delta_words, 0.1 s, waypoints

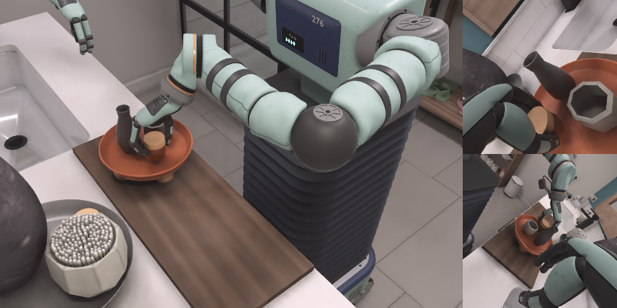R -318 500 893, 0 100 0, 55 0 -83, 40, tips 13 13 104, 18 66 105, 3 66 105. L -147 596 674, 0 100 0, 90 0 44, 31, tips 13 -16 104, 18 -60 105, 4 -59 105. Base. Camera 696, 0 68 74, 100 0 0

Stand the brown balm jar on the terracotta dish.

R right 0 tipleft 1 open 1t500499500i500500500m500500500 L down 14 tipaway 0 close 15t501480495i500511498m500507498 B501499500
